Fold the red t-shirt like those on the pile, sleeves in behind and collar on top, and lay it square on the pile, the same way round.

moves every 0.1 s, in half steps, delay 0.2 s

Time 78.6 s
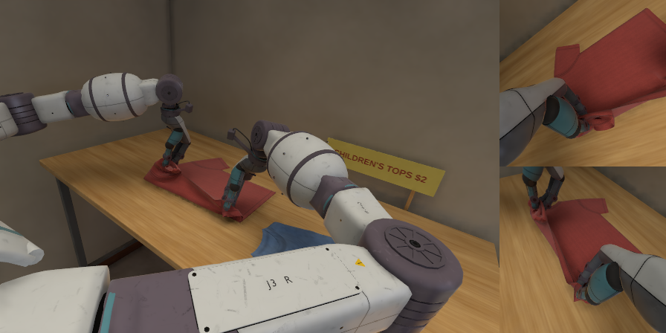C526 R495618421466582454492546588000t521546654i531566655m506566655e556568315 L438607465467582453463443426000t523452654i531432654m505440654e335569443

R509506513484506506500 L519520528487504507500e545474504
R509508511486504503500 L517520524488504505500e545484504
R509510509488504503500 L514526523490502505500e538502500
R507508509488504503500 L512526521490502505500
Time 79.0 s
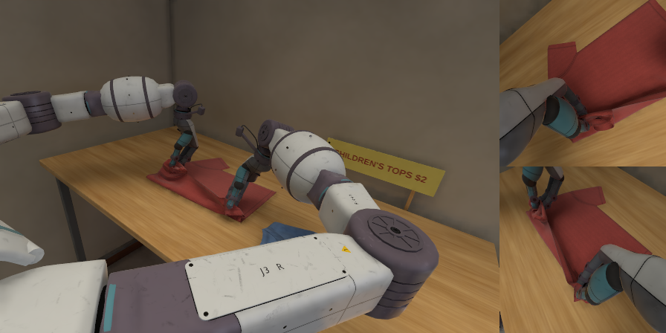C526 R498619424460574446494557582000t521545654i531565655m506566655e553569322 L442611471461574445465433435000t523452654i531432654m505440654e347567444

R507508509488504501500 L512526519490502503500
R505508508490502501500 L512524515492502503500
R505508506492502501500 L507524513494502503500
R505508506494502501500 L507522511496502502500
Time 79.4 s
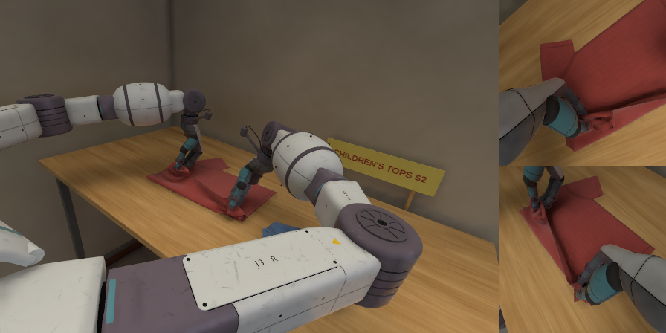C526 R499621426457568441495564577000t520545654i531565655m506566655e551570326 L445616475458568440466427441000t523452654i531433654m505440654e355568444

R505506506494502501500 L505520510496502502500
R502504504 L505516508496502502500
R502502502498500500500 L502510504
hold
